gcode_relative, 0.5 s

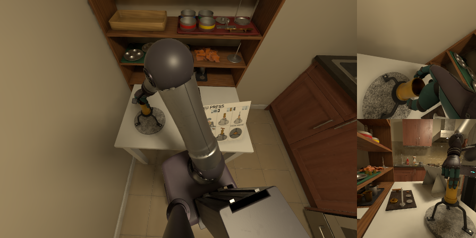R 541 199 221, -1 -2 -100, 80 60 -2, 59, tips 15 10 124, 24 83 126, 6 84 126, -10 40 66, -21 39 60. Base. Camera 7 134 835, 49 -16 -85, -31 -95 0

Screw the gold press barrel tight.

G91 G1 X0.0 Y0.2 Z0.4 A0.4 B0.0 C57.2 S58.7
